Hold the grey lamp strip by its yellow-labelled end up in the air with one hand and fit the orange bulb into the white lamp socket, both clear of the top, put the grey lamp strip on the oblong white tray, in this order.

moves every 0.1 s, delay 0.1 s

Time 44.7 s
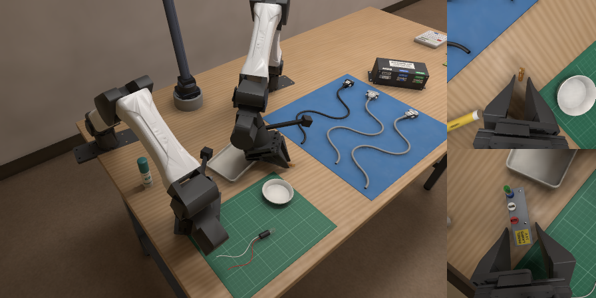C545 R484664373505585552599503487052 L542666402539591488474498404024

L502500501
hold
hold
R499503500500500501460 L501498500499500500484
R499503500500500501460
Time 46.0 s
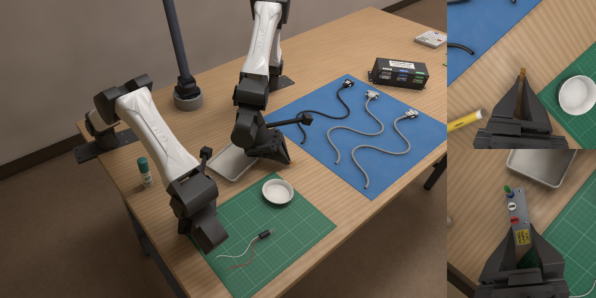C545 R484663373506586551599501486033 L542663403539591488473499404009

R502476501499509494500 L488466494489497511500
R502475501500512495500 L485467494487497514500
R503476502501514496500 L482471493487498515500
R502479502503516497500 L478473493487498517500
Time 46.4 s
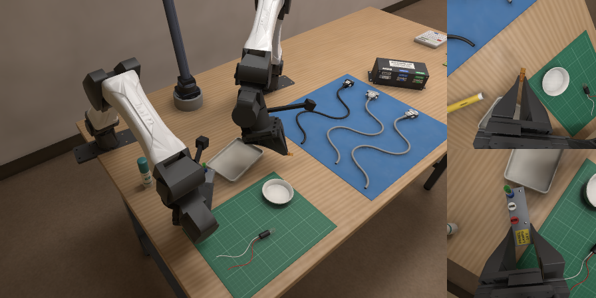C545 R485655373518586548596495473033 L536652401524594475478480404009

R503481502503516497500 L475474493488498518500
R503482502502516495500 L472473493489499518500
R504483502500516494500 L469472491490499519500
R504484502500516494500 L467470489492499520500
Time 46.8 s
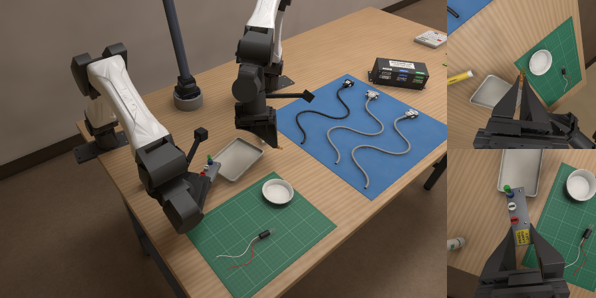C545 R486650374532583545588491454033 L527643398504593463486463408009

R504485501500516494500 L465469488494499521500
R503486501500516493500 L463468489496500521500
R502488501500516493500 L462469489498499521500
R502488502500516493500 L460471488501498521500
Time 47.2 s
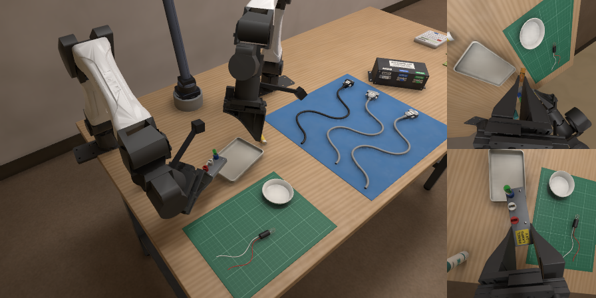C545 R487646374547581536576484437033 L514632394479588457499456410009

R503489502501515494500 L460477487504498520500
R503490502500515494500 L461482488506497520500
R503491501500516493500 L464486489505497520500
R502492501500516493500 L467488489503496520500
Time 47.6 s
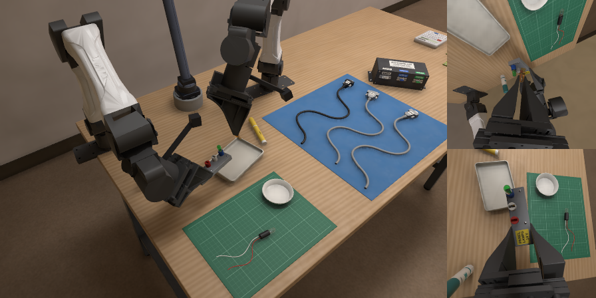C545 R488643374559577525561478424033 L499624389458581460513462409009

R502492500500516493500 L471492489500496520500
R502493499500515493500 L474495488498495520500
R501494499500516493500 L479500490496496518500
R500495499500516493500 L485504494497497514500
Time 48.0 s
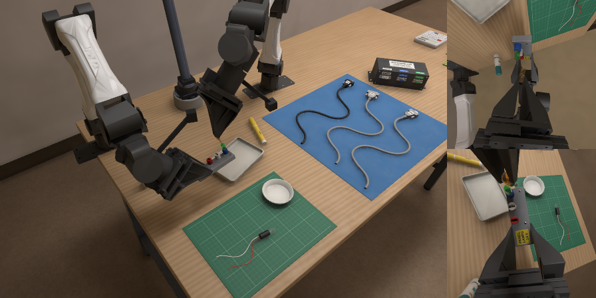C545 R489641374568572512543474413033 L490622384442568455528465411009

R500496499500513495500 L491503497498499509500
L496499498498499505500
hold
hold
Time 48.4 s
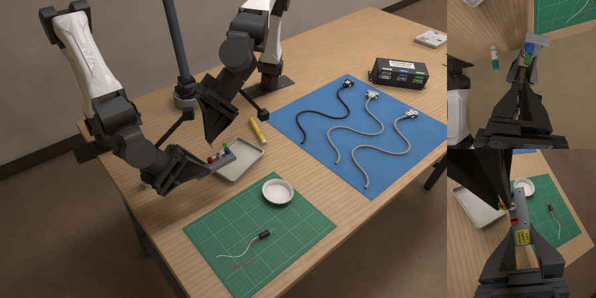C545 R488641374572569504532473409033 L488623383437562453532466412009

hold
L505502500499498502500
L509506499499495504500
L509508499
L506506499
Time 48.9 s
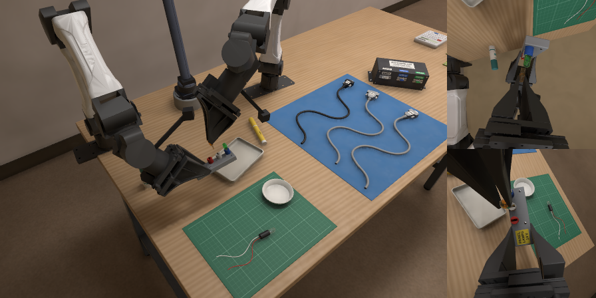C545 R488641374572569504532473409033 L490625383438561451536466413009

L503502499
hold
hold
hold
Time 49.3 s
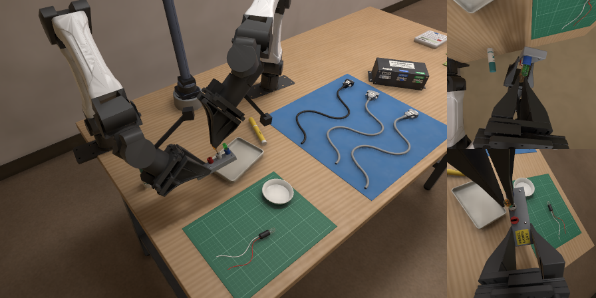C545 R488641374572569504532473409033 L491627383438560450537466413009

L501499500
L502500500
L502502499
L502503499
L501502499
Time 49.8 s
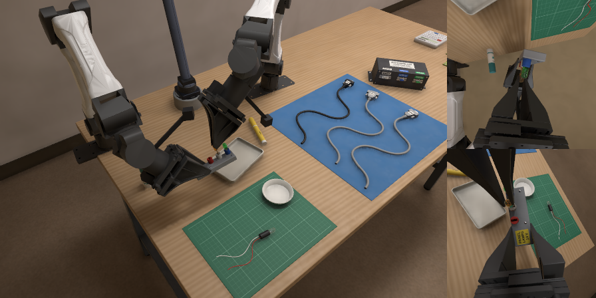C545 R488641374572569504532473409033 L491628382438560450537466413009

hold
hold
R502493502500499497500 L507513503502497498500
R504487503500498495500 L513525505505494496500
R507481506500496492500 L518534509508492494500
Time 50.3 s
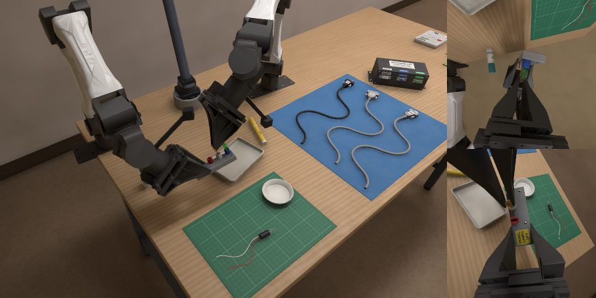C545 R488641373572569504531473409033 L491628382438559449538466414009

R509474506500495489500 L523542513511490492500
R510467508500494486500 L528550518515489490500
R511462509499493484500 L532558521518488487500
R512461510499492484500 L532558521520492485500
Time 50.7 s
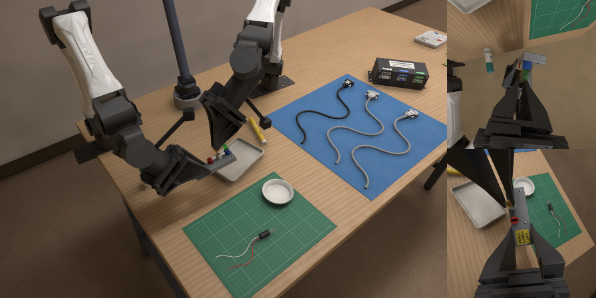C545 R488641374572569504531474409033 L492629382438558446542466416009

L532556520522496484500
L531554519523500484500
R512461507 L531552517523501484500
R511464506498493485500 L529549516519497487500
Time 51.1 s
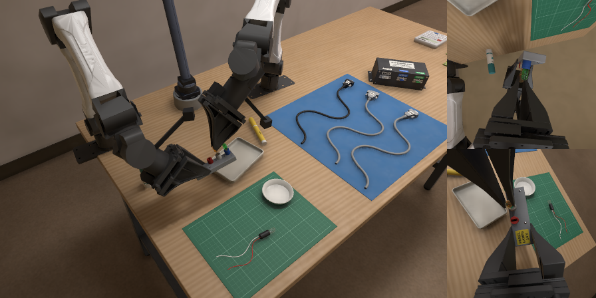C545 R488641374572569505531474409033 L492629382438562452535466413009

R510468506498494487500 L525544514514493490500
R509473505498495489500 L521537511510491493500
R507478503498496491500 L517529508508491495500
R507482503498496492500 L514521506506493496500
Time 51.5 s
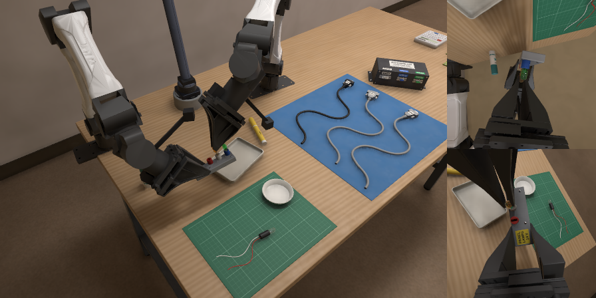C545 R488642374571570504531474408033 L491629382437561452535467412009

R506486502499497494500 L510513504504495496500
R504490501499498495500 L507506502501497497500
R503493501499499497500 L506501500500498498500
R503494502 L506500500500498498500
L505500500500498498500
hold
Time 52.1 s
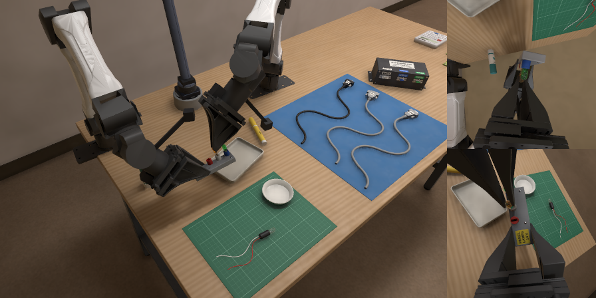C545 R488642374570571504531474409033 L491629382436559451536466413009

R502494501500499498500
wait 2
R503492502500499497500 L508510503500491498500
R504488503500498495500 L512520506501484498500
R506482504499497493500 L519533509505482496500
R509475506499495490500 L525546514511484494500
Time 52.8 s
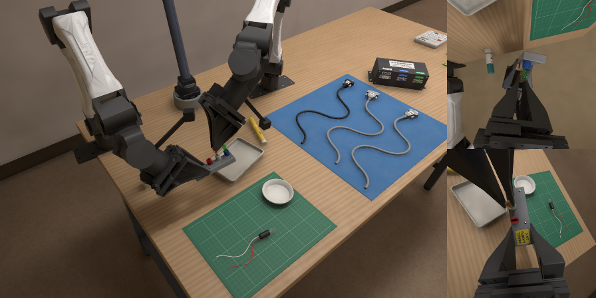C545 R488642374571570504531474409033 L491629382440556443544464418009

R510468506499494487500 L528556519516486491500
R511462508499493485500 L531564523520487488500
R512461509499493484500 L532562524522491486500
L532560524523495485500
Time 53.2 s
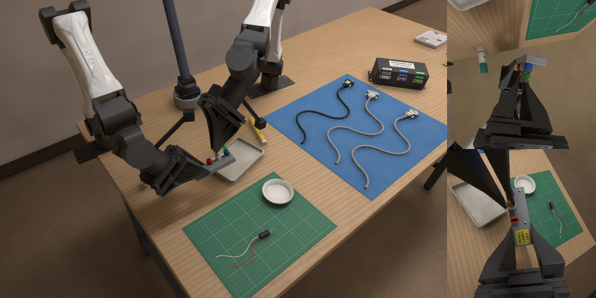C545 R488642374571571504532474409033 L492631382443554438551464422009

L531559523524498485500
R512462507 L530558521524499485500
R511465506499494486500 L528553519521496488500
R511469505499495488500 L524547516516493491500
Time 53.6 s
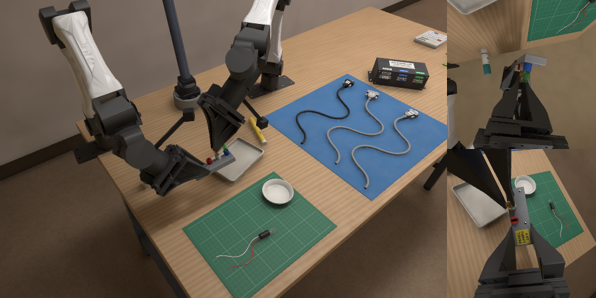C545 R488642374571570505532474409033 L492631382442558444544465418009

R509474505499496490500 L520540513512492493500
R507479503499497491500 L517531510509492495500
R506483503499497493500 L513521508506494496500
R506487503499497494500 L510513506504496497500
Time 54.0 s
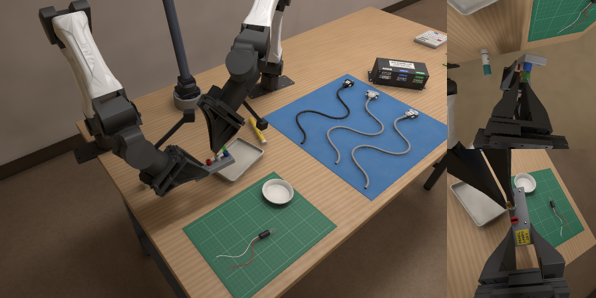C545 R487643374570572504531475408033 L491631382441556442546465419009

R504491501499499496500 L506505503502497498500
R502495501499499498500 L504499501500498499500
R502496500 L505498500
L505498500
L505498500499498499500
L505497500
hold
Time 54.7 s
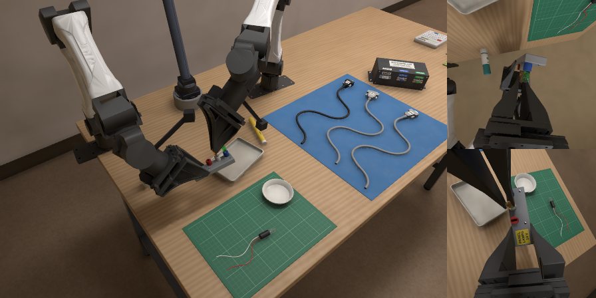C545 R487643374570572504532474409033 L491630382441555441546464419009

L502498501500498499540
L503498501500498499540
L504498500500498499540
L501497501499499499538
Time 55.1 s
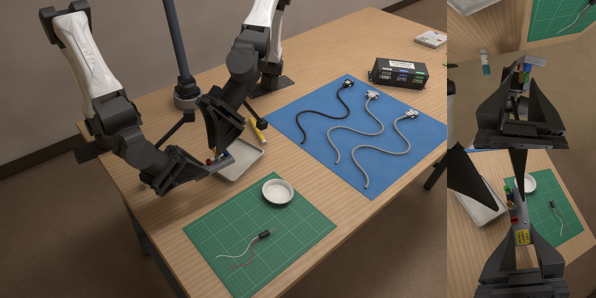C545 R487643374570572504532474409033 L491631382442556441547464419054

hold
L502497500
R502496501500500499500 L501499500499500500500
R502497501501499500500 L500499501494502497500
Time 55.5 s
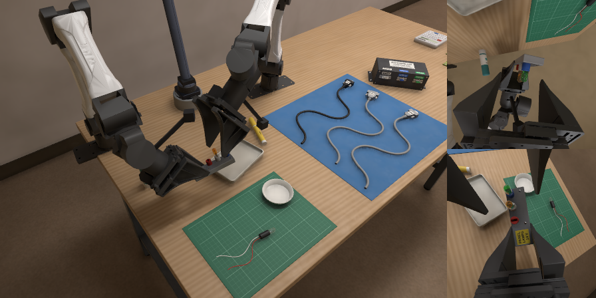C545 R487642374570572504532475409033 L492630382442556440547463420075

R501498501503499501500 L501500501488504494500
R502497500504499502500 L504501501484505491500
R503497502504498502500 L503501502483505491500
R502498501504499502500 L502500502482505491500
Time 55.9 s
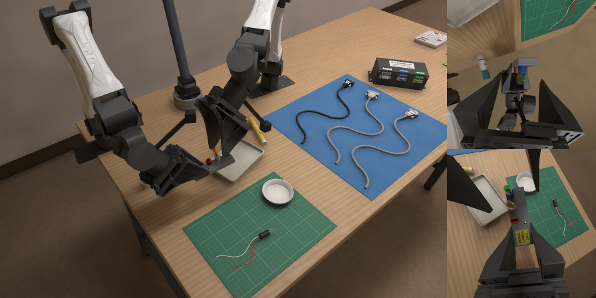C545 R487642374567574508533480408033 L493631382444551434539446425075

R502498501504499502500 L502500503482505491500
R502498502504498502500 L502500502482505491500
R502497501504498502500 L503500502482505491500
R501498502505498503500 L502500502482505491500
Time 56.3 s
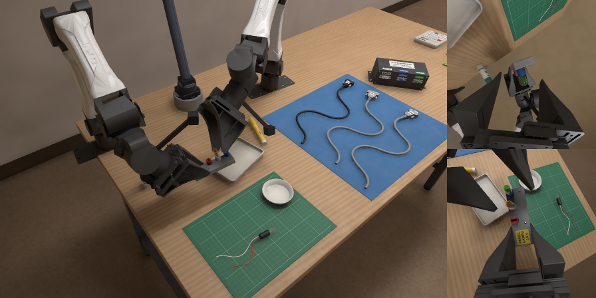C545 R487643375564576513535487407033 L493632383445541428527427438075

R502498502505499503500 L502500503482505491500
R502498502504499502500 L501499503482505491500
R502499502504499502500 L502499502482505492500
R502499501504498502500 L502499502482505492500
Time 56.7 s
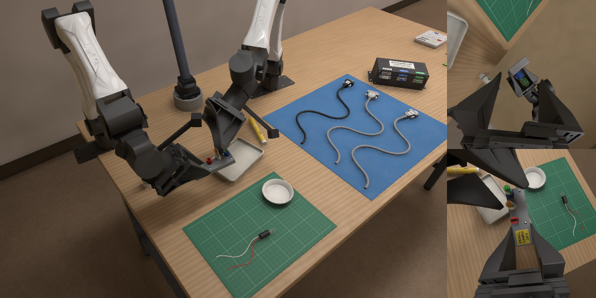C545 R487643376560578518536494407033 L495633384444531423514412455075

R502498501504498503500 L501501503483505491500
R502498502505498503500 L500503503483505491500
R502498502505499502500 L501505504483505491500
R502499501504499502500 L501505504483504491500
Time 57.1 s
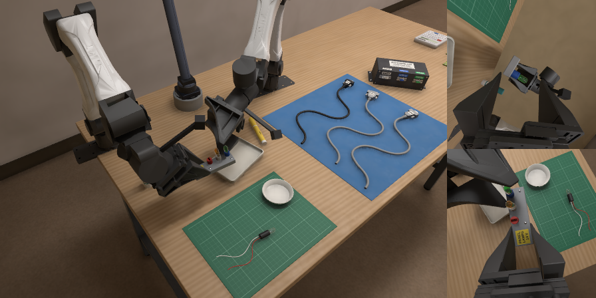C545 R487643376556579524538501407033 L495632384442519420501403476075

R502499501504499502500 L502504503484504491500
R502498500503499502500 L502503502487503493500
R502498500503499501500 L502502502490502495500
hold
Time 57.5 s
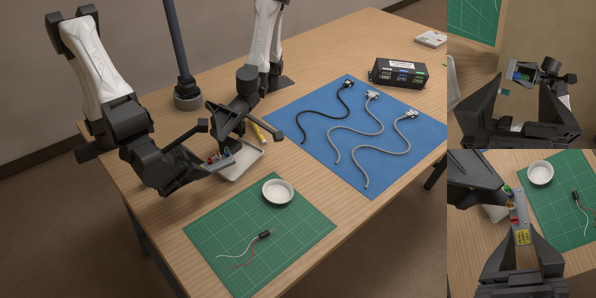C545 R487643376553580528538507408033 L496633385441510420492401494075

L501502501498501499500
hold
hold
L496507496501501500487
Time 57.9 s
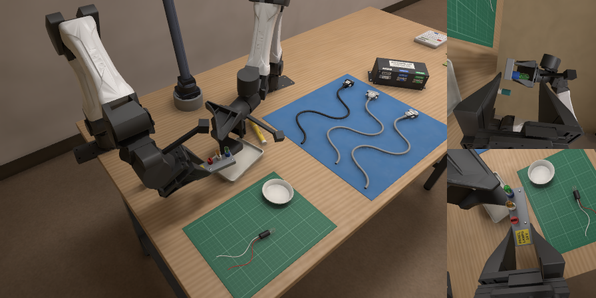C545 R487643376553580528538508408033 L496633385440508420491400496075

L493510491501502500500
L494509489501502500500
L495504491
L496499495
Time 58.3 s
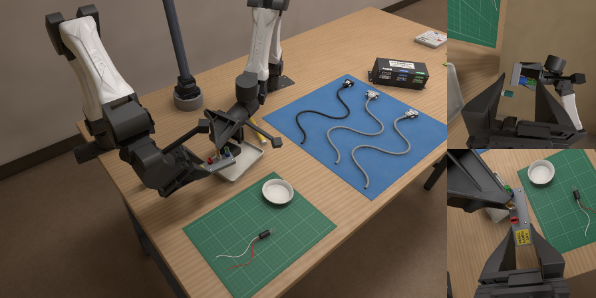C545 R487643376553580528538507408033 L494636383439510422491401495062

hold
L500500498
hold
L500500499500500500493
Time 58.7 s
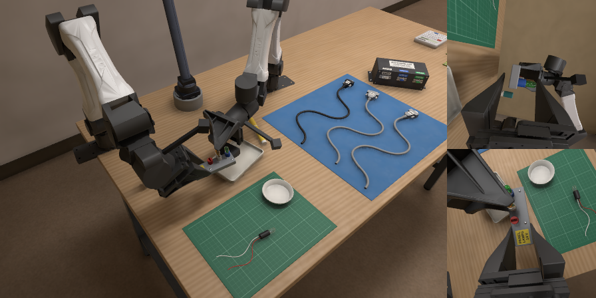C545 R487643376553580528538507408033 L493636382439510422491401495062

hold
L500500498500500500493
hold
R502498501 L499502500501501500493
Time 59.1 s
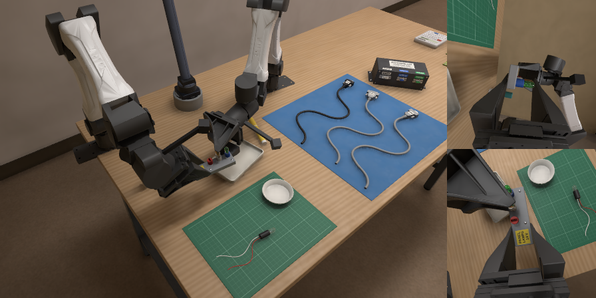C545 R487643376553580528538507408033 L493635382439509422491400496048

hold
L499501500500501500496
hold
hold
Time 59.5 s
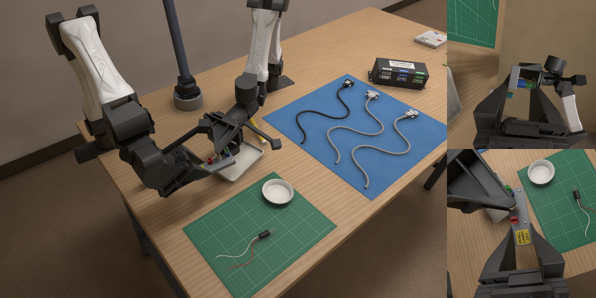C545 R487643376553580528538507408033 L493636382439510422491401495041

hold
hold
hold
L499500500500501500521
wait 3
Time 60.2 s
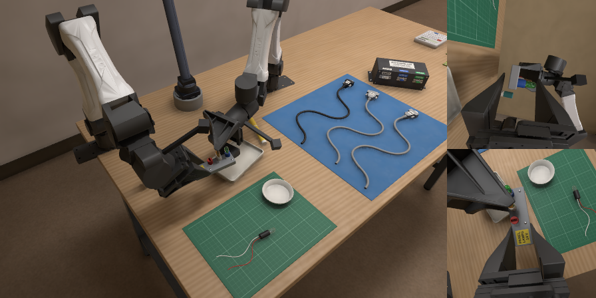C545 R487643376553580528538507408033 L493636382438510422491401495062

L501500503
L505499509
L514498517500500500500
L524495524
L533492525500498501500
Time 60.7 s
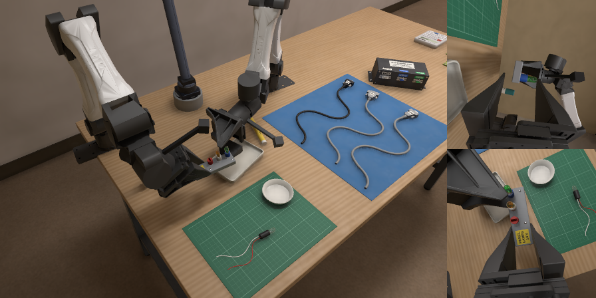C545 R487643376553580528538507408033 L498636387439510422491401494062

L541491522502494503500
R505499506499495500500 L547491516503490504500
R510501515497489501500 L551493511505488505500
R517503527496484503500 L552495507506487505500
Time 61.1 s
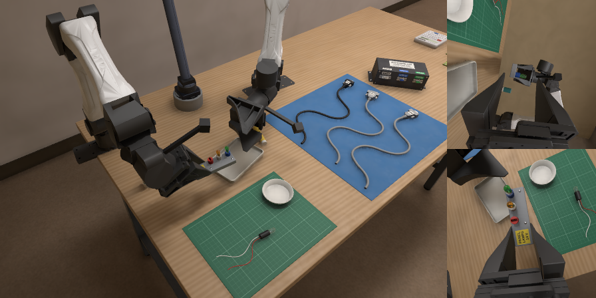C545 R489644379550581530543507410033 L515632393447510416496401490062

R524506539496482503500 L552495504507486505500
R528511545496482503500 L551495503507486505500
R529517547495482503500 L552496502507486506500
R526523542495484503500 L551495500506486506500
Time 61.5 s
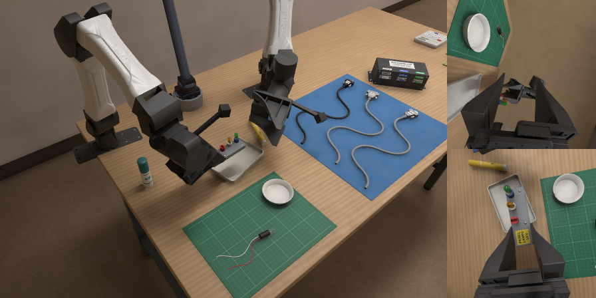C545 R497648394539585536563505422033 L534631395462515409505402481062

R522528534496486503500 L548493499506485506500
R515527522497490502500 L540492498506485506500
R509521512 L530493498506484506500
R505512505 L519495499504487505500
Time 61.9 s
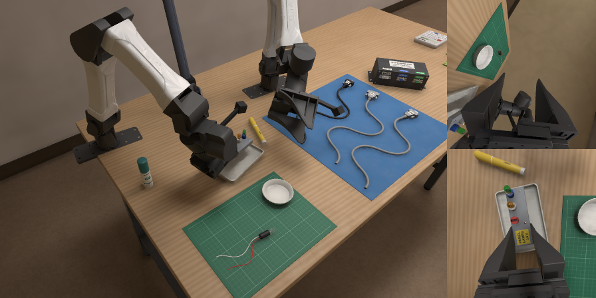C545 R503657404531588537573504431033 L549629394479521405517405475062

R502506502 L512497500502492503500
hold
hold
L500496499
R499506500
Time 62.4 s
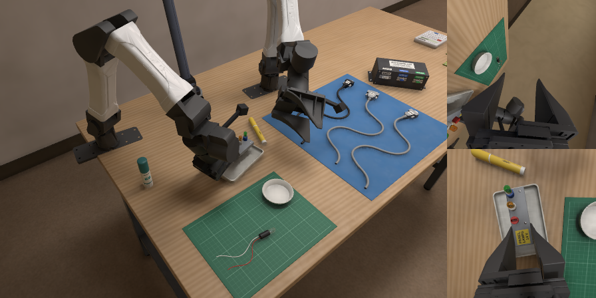C545 R504658404531587537573503432033 L552629394485523404521406474062

R498514500502500500500
R498517500
R499516500501500500500
R500511499
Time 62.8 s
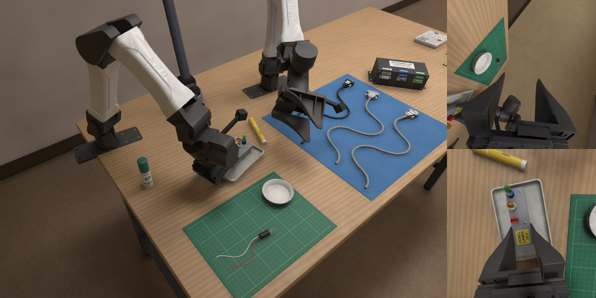C545 R503664404530587538573504432033 L552629394485523404520406474062

R500508498
R500506499
hold
hold
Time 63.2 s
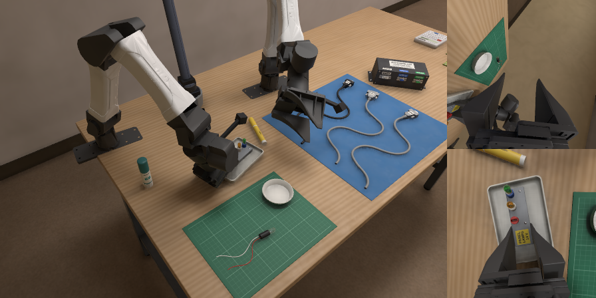C545 R503665404531587538573503432033 L552629394485523404520406474062

hold
R499504500501500501515
hold
hold
hold
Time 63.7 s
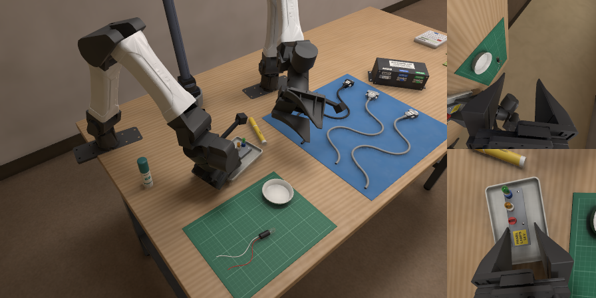C545 R504665404532587538573504432048 L552629394485523404520406474062

R498499500
R498492499
R496476496
R495456493
R493441489
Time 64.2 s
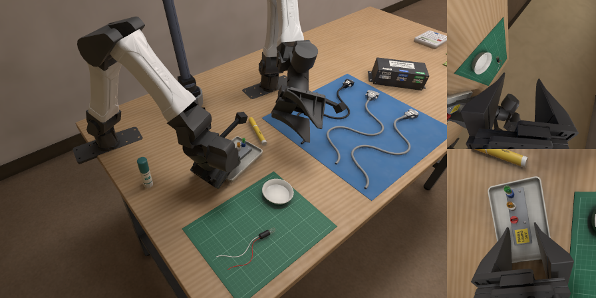C545 R502661404530587540573506432048 L552629394485523404520406474062

R490437487
R489449490499500499500
R492471495
hold
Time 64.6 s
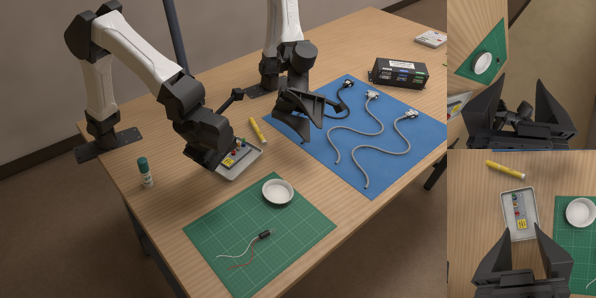C545 R499640400531587538573504431048 L552629394485523404520406474062

R499497499
hold
hold
hold
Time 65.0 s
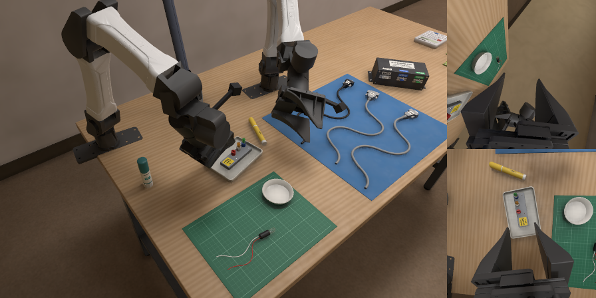C545 R498640400530587539573505431048 L552629394485523404520406474062

hold
hold
hold
hold
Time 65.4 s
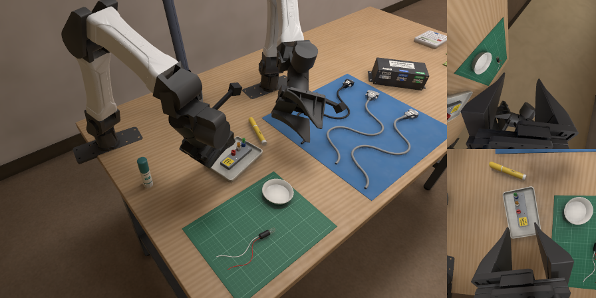C545 R498640400530587539573505431048 L552629394485523404520406474062

hold
hold
hold
hold
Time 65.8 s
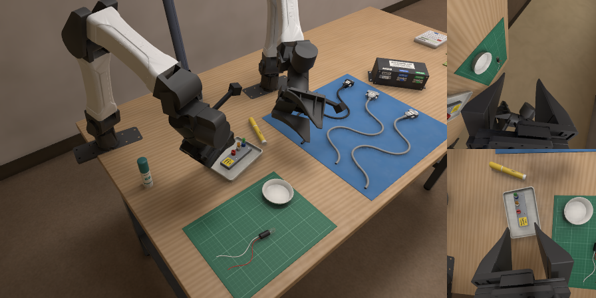C545 R498640400530587539573505431048 L552629394485523404520406474062

done
